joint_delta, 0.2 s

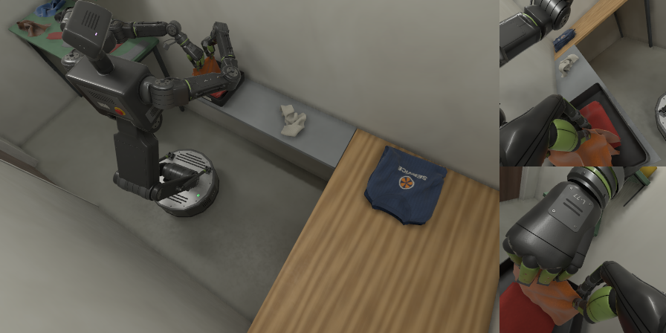R joints 67 33 -61 76 91 -71 -42, 557 -115 164, 0 0 -100, 24 97 0, 0, tips 19 36 124, 21 51 126, 8 49 126, -13 47 122, -27 49 110. L joints 79 14 -86 83 99 -59 -36, 449 -88 162, 0 1 -100, 14 99 1, 0, tips 15 -41 124, 22 -52 126, 4 -51 126, -13 -48 122, -28 -49 109. Torso joints 444. Base. Camera -444 -830 1170, 38 20 -90, 38 -92 -4

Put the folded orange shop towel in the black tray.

R492515505505505499488500t501533484i498480490m497489494r500500500l500500500 L498484497493491506511500t505465481i496522490m501510495r500501499l500500500 B500500500
